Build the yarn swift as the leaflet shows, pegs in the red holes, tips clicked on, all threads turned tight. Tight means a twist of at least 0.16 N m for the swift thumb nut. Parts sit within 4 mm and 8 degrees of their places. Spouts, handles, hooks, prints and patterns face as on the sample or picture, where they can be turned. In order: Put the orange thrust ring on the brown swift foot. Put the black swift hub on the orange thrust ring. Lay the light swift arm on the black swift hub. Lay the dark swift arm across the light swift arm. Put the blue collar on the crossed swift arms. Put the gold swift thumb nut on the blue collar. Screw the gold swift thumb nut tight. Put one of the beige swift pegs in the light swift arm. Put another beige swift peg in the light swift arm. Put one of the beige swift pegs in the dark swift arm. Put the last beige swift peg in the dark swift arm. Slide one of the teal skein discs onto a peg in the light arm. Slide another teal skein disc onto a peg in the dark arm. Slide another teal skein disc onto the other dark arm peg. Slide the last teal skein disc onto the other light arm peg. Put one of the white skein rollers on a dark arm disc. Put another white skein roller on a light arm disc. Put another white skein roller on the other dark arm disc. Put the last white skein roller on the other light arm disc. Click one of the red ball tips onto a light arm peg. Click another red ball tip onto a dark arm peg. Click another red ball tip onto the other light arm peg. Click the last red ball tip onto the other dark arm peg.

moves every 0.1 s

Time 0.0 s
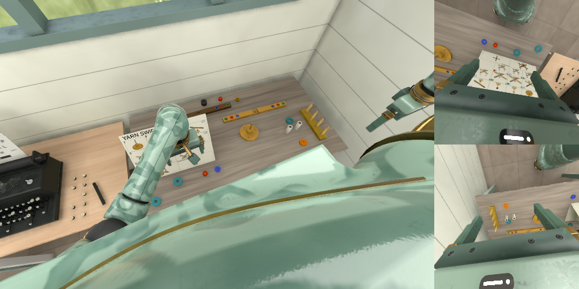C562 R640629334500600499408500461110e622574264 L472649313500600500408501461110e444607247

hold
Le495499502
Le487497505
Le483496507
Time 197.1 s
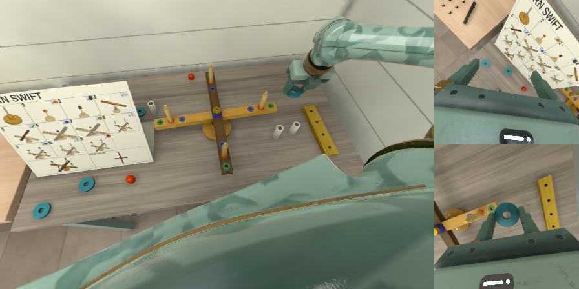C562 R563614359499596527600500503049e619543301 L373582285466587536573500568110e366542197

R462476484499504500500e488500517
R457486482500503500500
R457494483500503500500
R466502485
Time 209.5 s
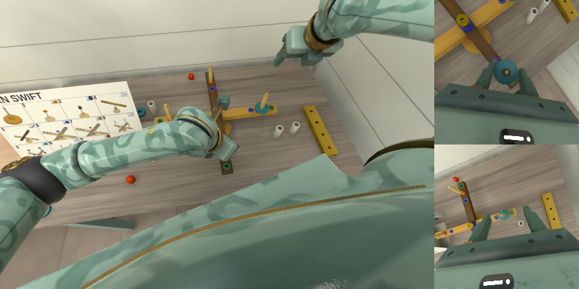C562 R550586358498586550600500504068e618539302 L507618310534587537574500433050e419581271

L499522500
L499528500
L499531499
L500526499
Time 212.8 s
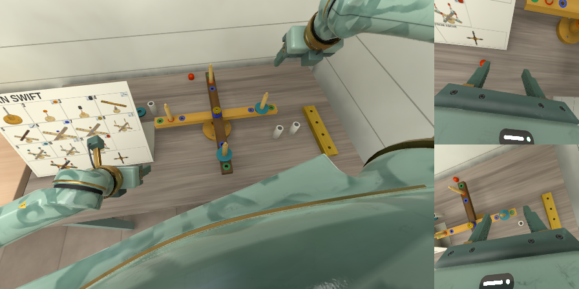C562 R550586358497586550600500504068e618539302 L436628294498587550600500505068e378577229

L448513487500484501500
L448513487500484501500
L447513486500483500500
L448513486500483500500
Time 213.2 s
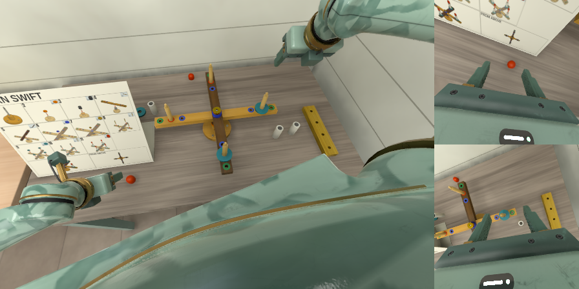C562 R550586358498586550600500504068e618539302 L414634288486587548596500529068e372570214

L448513486500483501500
L448513486500483501500
L448513486500484500500
L448513486500484500500
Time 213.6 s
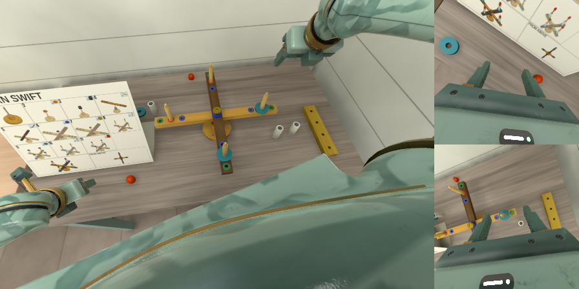C562 R550586358498586550600500504068e618539302 L391640283474587543585500552068e369564204

L448513485500483500500
L448513485500483500500
L449513485500484501500
L449514485500484501500
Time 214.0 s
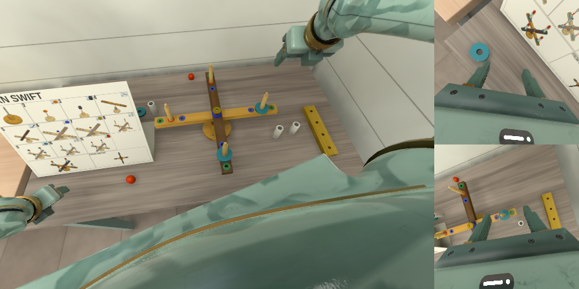C562 R550586358498586550600500504068e618539302 L371646277465587536572500569068e369560199

L451515485500484500500
L454515486500484500500
L466515490500488500500
L480515494500493500500
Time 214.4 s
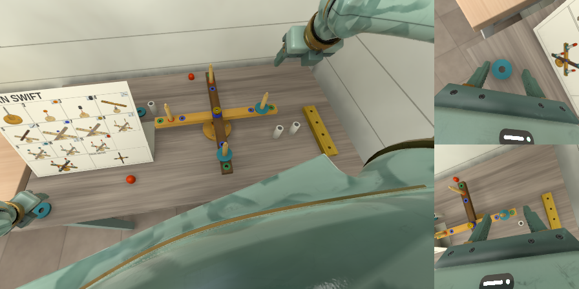C562 R550586358498586550600500504068e619539302 L351653272458587527554500584068e369561199

L491510497500497501500
hold
hold
hold
hold
